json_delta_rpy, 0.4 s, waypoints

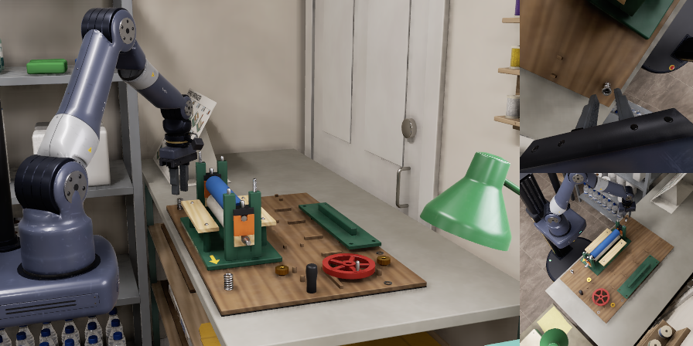R 375 373 951, 0 0 -100, -71 -71 0, 30. Base. Camera 111 -1284 1415, 28 93 -25, 96 -29 -1

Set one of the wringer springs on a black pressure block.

{"arm": {"position": {"x": 0.5, "y": -1.0, "z": -36.0}, "rotation": {"roll": 0.0, "pitch": 0.0, "yaw": 0.1}}, "base": {"forward": 0.0, "left": -0.1, "turn_left": 0.0}}
